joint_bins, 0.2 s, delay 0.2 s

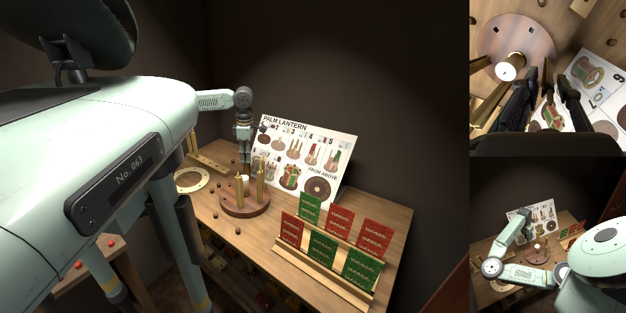R joints -34 107 79 116 69 92 7, 600 -191 166, 0 0 -100, 100 -1 0, 30. Torso joints 612. Base. Camera -148 -327 631, 83 21 -52, 20 -98 -7

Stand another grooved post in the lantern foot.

118 129 118 123 123 138 146 72 128 128 128 128
